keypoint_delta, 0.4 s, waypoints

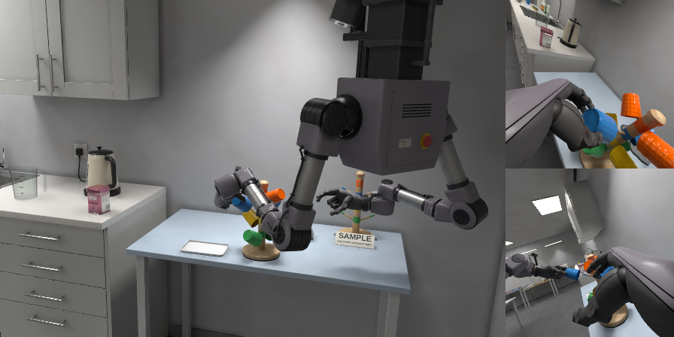R 294 503 1639, -86 34 -37, -49 -43 76, 72, tips 15 3 124, 24 90 126, 5 90 126, -11 40 66, -27 38 59. L -46 497 1657, 57 51 64, 80 -15 -58, 42, tips 15 -18 124, 23 -75 125, 5 -75 125, -12 -43 55, -28 -40 51. Base. Camera 1568, 1 22 98, 100 -3 0

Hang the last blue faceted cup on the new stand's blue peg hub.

R500500500502502497498498504t500500500i500500500m500500500r500500500l500500500 L512512515488502510511498492t501488498i499507499m500508498r500500500l500501500 B500500500
